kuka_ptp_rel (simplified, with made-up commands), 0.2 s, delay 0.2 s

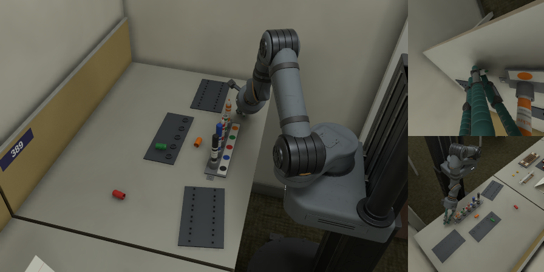R joints -55 121 49 112 17 -25 91, 354 -369 779, 21 -61 -76, -25 72 -64, 25. Torso joints 673. Base. Camera 223 851 1705, 17 -73 -66, -97 -26 3

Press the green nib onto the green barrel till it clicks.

PTP_REL {A1 -4.87, A2 4.64, A3 -3.00, A4 -7.35, A5 -8.48, A6 19.59, A7 -5.92}
GRIP(21.2)
